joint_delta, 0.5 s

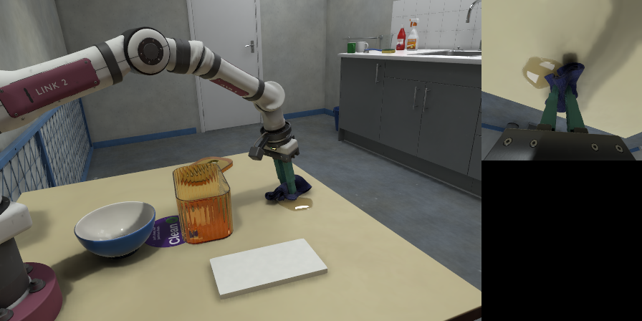R joints 28 69 52 -10 53 -24, 541 -281 773, 25 -8 -97, 35 94 1, 12. Camera -179 -524 1134, 83 43 -35, 44 -90 -7

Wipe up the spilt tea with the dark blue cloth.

R553531441494537439494
